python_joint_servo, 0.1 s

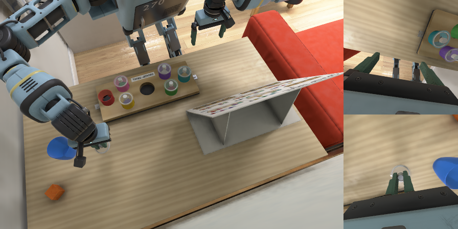R joints 119 71 -94 95 -91 85 -142, 502 -460 72, 0 0 -100, -25 -97 0, 15. L joints 115 27 -78 134 -86 100 -82, 319 79 141, -1 0 -100, -16 -99 0, 110. Torso joints 363. Base. Camera 784 -329 732, -37 19 -91, 48 88 -1
right.servo_j([2.079, 1.233, -1.649, 1.650, -1.587, 1.477, -2.472])
right.gripper.move(0.015)
left.servo_j([2.010, 0.469, -1.361, 2.340, -1.497, 1.744, -1.429])
left.gripper.move(0.110)
torso.move(0.363)
base.move(0.000, 0.000, 0.000)

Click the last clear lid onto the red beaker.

right.servo_j([2.084, 1.335, -1.628, 1.864, -1.587, 1.512, -2.456])
right.gripper.move(0.000)
left.servo_j([2.010, 0.469, -1.361, 2.341, -1.497, 1.744, -1.428])
